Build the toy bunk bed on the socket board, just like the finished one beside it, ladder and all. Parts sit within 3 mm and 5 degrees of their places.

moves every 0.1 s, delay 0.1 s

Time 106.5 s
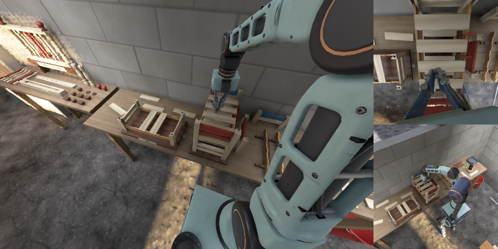C553 R535611360501600501600499493009e542505280

R445503489
R446506487
R448510486
R451518485
R452525484
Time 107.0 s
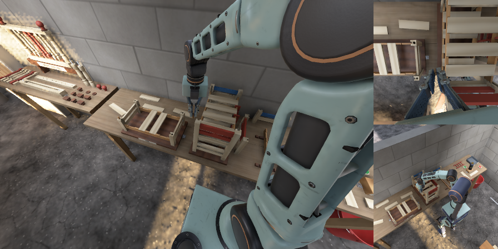C553 R506615353501600501600499493009e534506279

R454529484
R456528484
R462527486
R470524489
R483515493
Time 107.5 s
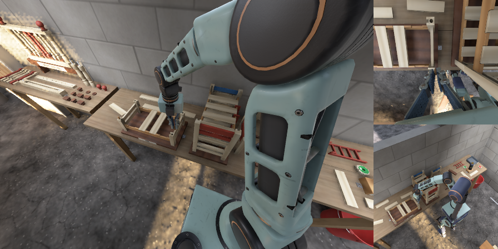C553 R484630345501600500600499493009e525509285

hold
R500500500
hold
hold
hold
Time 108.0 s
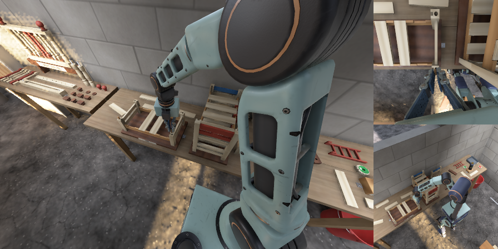C553 R481632344500600501600500493009e523511286

R501505498
R501511497
R500514498
R500513499
R500512499
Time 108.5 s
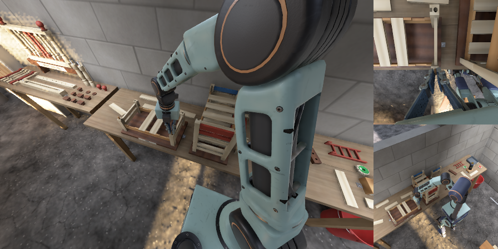C553 R481637343500600501600500493009e522512288

R500511500
hold
hold
R500500500
hold
R500500500500500500513
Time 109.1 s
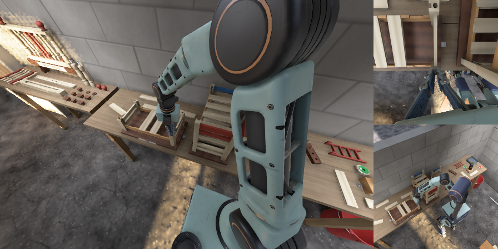C553 R481640343500600501600500493009e521513290

hold
hold
hold
hold
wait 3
R500489500500500500538
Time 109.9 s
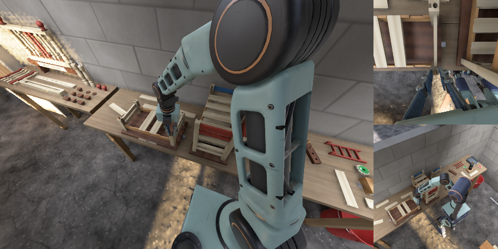C553 R481640343500600501600500493022e521513290

R501477500
R504465501
R509460501
R514453502
R517450503499501500500
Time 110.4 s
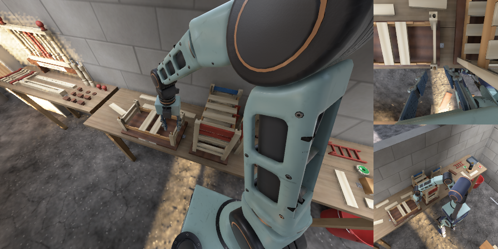C553 R483624344500600501600500493060e526507280

R518449503
R518450504
R522458504
R528468505500501500500
R540483507
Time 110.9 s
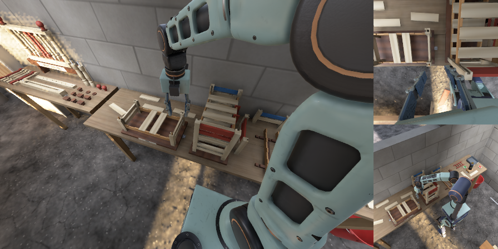C553 R493601345500600501600500492060e532503272

R549495507500502499500
R553505507
R553510506499502500500
R554513504
R554514503500502499500
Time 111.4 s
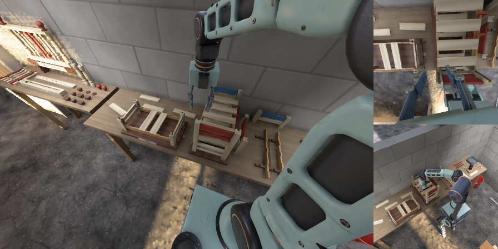C553 R518598349499600500599501489060e538501267

R554514500
R554514498501501499500
R552514496501502500500
R553515494
R553515494500502499500
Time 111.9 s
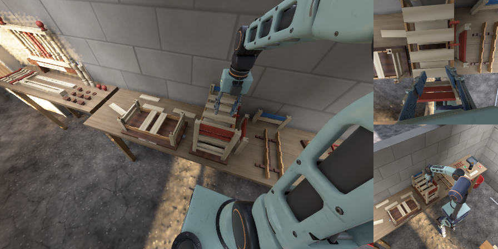C553 R547606348499600501599501486060e542501267

R553515493
R554514493500502499500
R554515492
R552515491500502499500
R551515490500502499500
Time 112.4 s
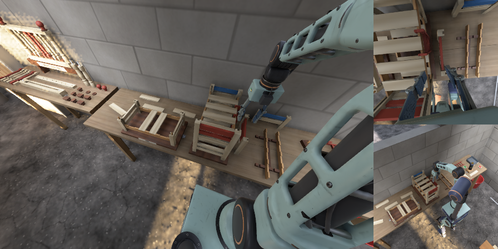C553 R575614344499600500599501483060e549503271

R551515490500502499500
R551517489
R552518487500502499500
R550517486
R550517484500502499500e520511513
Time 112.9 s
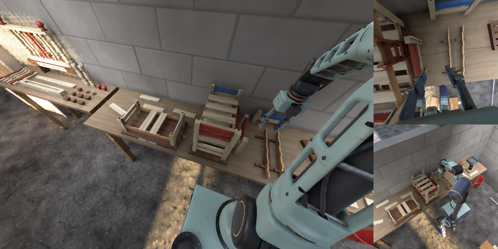C553 R603623338500600500598500480060e558507278

R549518484e522512513
R549519483500502500500e526513511
R549518482e527514508
R549517482501502499500
R548517481
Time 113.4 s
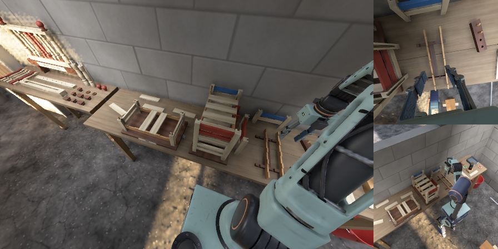C553 R630632329499600500597501477060e572514284

R547517480500502499500
R548518480
R548518479500502499500
R547518477
R545518476500501499500
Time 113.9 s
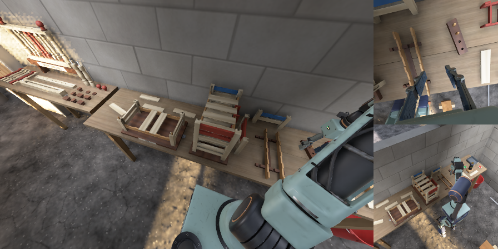C553 R656642317499600500596501473060e589525286

R545518474500502499500
R544517472
R544517470500502499500
R541517469
R541518467500502499500
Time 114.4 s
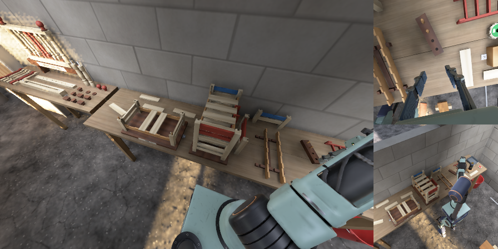C553 R680651303499600500596501471060e607539282

R539517467
R539517466
R534514470500501499500
R527512475
R515507486500501499500
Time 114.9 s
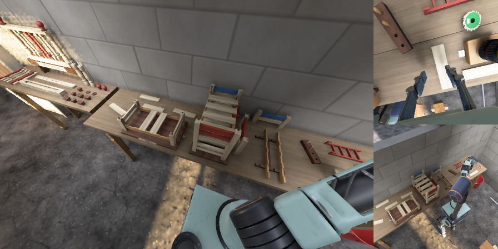C553 R701661285499600500595501468060e621557273

R505502496
hold
R500499500
R500502500
R499514500
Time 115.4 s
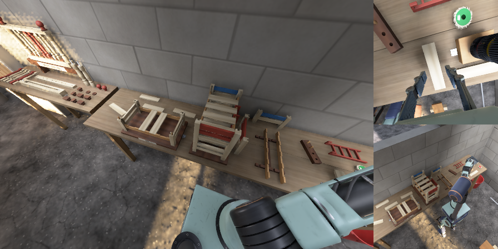C553 R705662281500600500595500467060e623561270

R497526501500501500500
R497528500
R498521500
R499511500
hold
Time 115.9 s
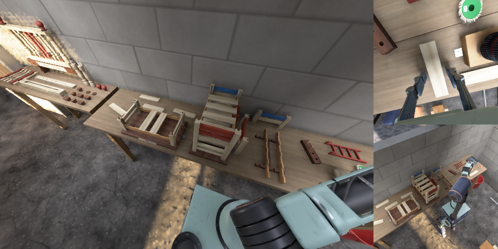C553 R704673281500600500594500467060e625566271

hold
R500499500500500500460
R500499500500500500460
R500500500500500500460
R500500500500500500460
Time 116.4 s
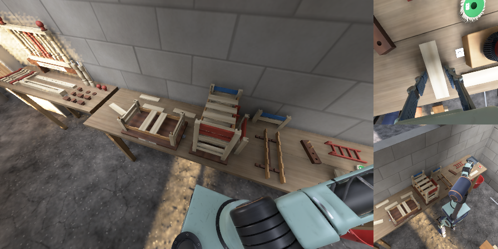C553 R704673281500600500594500467050e625566271

R500500500500500500490
R500500500500500500490
R500500500500500500490
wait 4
R500493500
R500484500
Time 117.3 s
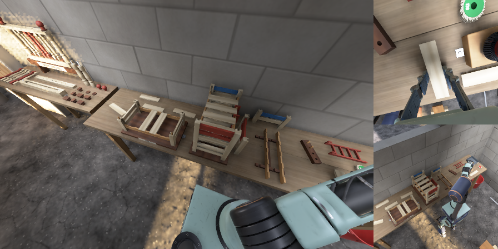C553 R704673281500600500594500467043e625566271

R497476504
R491474509
R480475520
R470477530e478466521
R464479536
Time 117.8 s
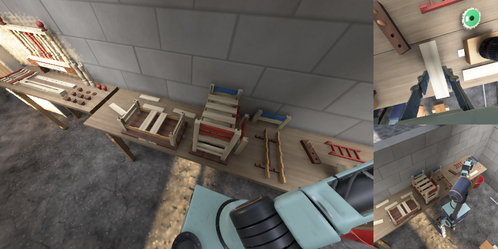C553 R698661288500600500594500467043e620555273

R463481536
R462481534
R462480534
R461479534
R460479533
